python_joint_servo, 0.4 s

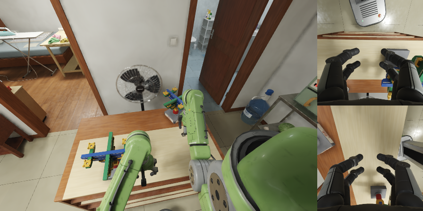R joints 25 -25 85 53 119 150 -70, 434 -359 1050, 0 1 -100, -96 27 0, 32, tips 19 -24 147, 18 24 147, -18 24 147, -18 -24 147. L joints -48 -40 96 55 56 -144 -2, 320 -62 1054, 2 0 -100, 28 96 0, 50, tips 19 33 147, 18 -33 147, -18 -33 147, -18 33 146. Torso joints 834. Base. Head -25 45. Camera 106 -36 1684, 64 -30 -70, -42 -91 0
right.servo_j([0.432, -0.433, 1.483, 0.927, 2.072, 2.614, -1.227])
right.gripper.move(0.032)
right.move_thumb(0.019, -0.024, 0.147)
right.move_index(0.018, 0.024, 0.147)
right.move_middle(-0.018, 0.024, 0.147)
right.move_ring(-0.018, -0.024, 0.147)
left.servo_j([-0.834, -0.699, 1.678, 0.967, 0.978, -2.509, -0.031])
left.gripper.move(0.050)
left.move_thumb(0.019, 0.033, 0.147)
left.move_index(0.018, -0.033, 0.147)
left.move_middle(-0.018, -0.033, 0.147)
left.move_ring(-0.018, 0.033, 0.146)
torso.move(0.834)
base.move(0.000, 0.000, 0.000)
head.move(-0.437, 0.779)

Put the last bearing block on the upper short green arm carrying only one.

right.servo_j([0.431, -0.430, 1.479, 0.927, 2.074, 2.612, -1.225])
right.move_index(0.018, 0.024, 0.146)
left.servo_j([-0.920, -0.892, 1.666, 1.130, 0.937, -2.443, 0.010])
head.move(-0.436, 0.779)
